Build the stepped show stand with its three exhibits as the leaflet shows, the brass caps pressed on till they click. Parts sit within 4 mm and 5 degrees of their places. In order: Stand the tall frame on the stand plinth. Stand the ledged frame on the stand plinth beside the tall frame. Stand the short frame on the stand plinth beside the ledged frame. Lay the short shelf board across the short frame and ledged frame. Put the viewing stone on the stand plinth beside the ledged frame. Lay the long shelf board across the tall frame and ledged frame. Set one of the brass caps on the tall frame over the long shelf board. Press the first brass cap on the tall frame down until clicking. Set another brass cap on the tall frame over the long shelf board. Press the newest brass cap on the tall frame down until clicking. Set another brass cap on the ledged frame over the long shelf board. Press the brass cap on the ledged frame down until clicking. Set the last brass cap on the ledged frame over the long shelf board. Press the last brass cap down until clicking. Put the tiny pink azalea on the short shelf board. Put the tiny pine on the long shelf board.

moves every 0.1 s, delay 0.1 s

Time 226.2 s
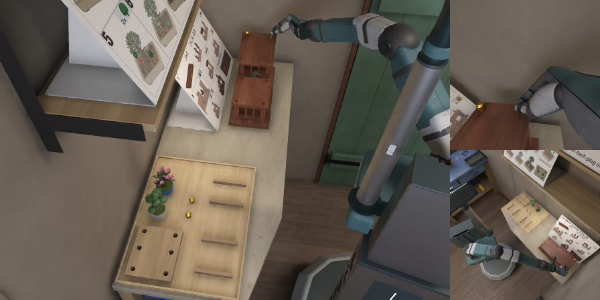C550 R547736590429565526529494596000t517540624i517551625m507544565e614667478

R493483485499498499500t499488500i499514501m500500506
R486487468499496500500t499484500i498519500m500501507
R481498454499495500500m500500506
R477505450499494500500m500499504
R476506448499493500500i500503500m499500502
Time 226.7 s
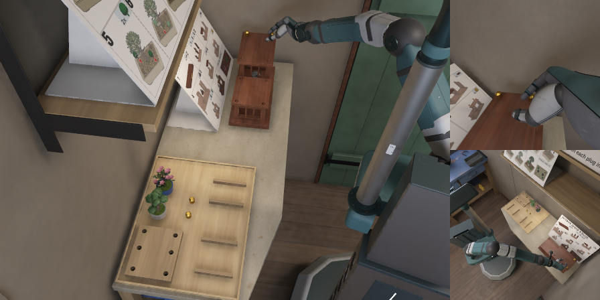C550 R541733575428566520523496597015t515526624i515568625m507544573e614659471

R475506447499493501500m499500501
R475506447499493501500
R475507448499492500500
R475508448499492500500
R475509447499492500500
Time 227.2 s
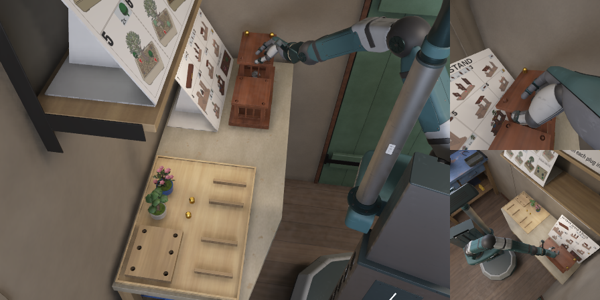C550 R530736548425566510510497599017t515524624i515569625m506544574e611651461

R475511447499492500500
R475514448499491500500
R476516449499491500500
R476517449499491500500
R476519449499491501500
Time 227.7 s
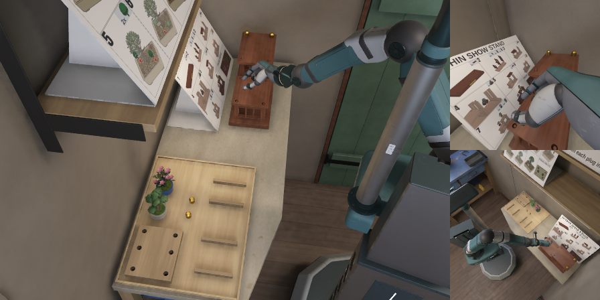C550 R518743522425566498496498600018t515524624i515569625m506544574e607648453

R477522450499491501500
R477524451499491500500
R477525452499491500500
R478525452500491500500
R478526452499491500500
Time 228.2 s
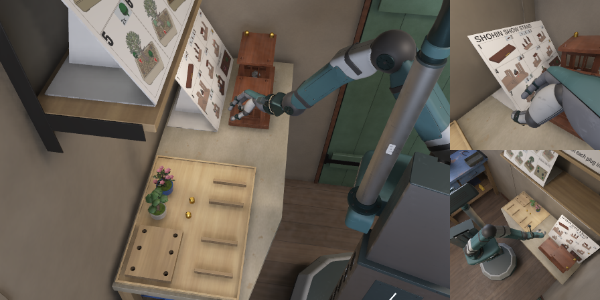C550 R507755496426565485480499598018t515524624i515569625m506544574e598651448

R478526452499491500500
R478525452499491501500
R479525454499491501500
R480524456499492500500
R483520462499493500500
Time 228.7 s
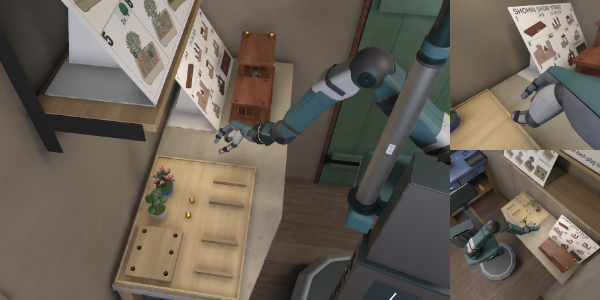C550 R496770470429565472464500593018t515524624i515569625m506544574e585661441

R487514471500495500500
R493508482500497500500
R497504492
hold
R500500499500500500500
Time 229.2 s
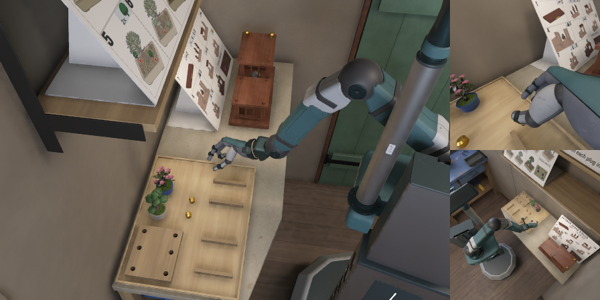C550 R492774462431565468459501591018t515524624i515569625m506544574e581664439

hold
hold
hold
R499499500
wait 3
B496500500
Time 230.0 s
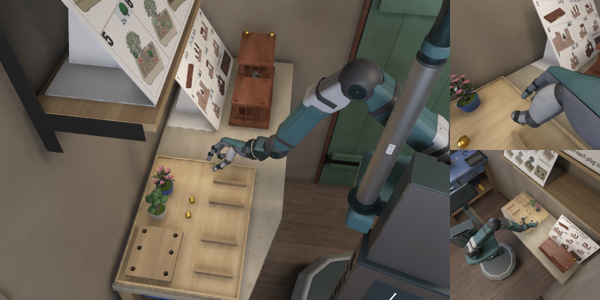C550 R492774461431565468459501591018t515524624i515569625m506544574e581664438

B484500500
B468500500
B454500500
B447500500
B448500500
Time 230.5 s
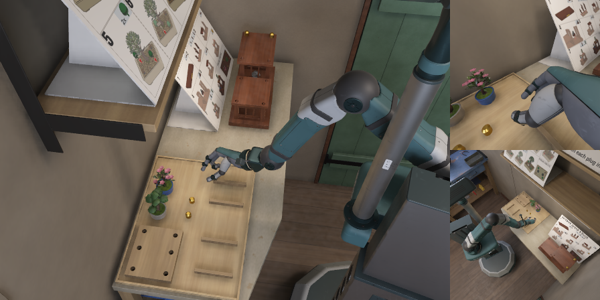C550 R485774445431565468459501591018t515524624i515569625m506544574e575664422

B457500500
B471500500
hold
hold
hold
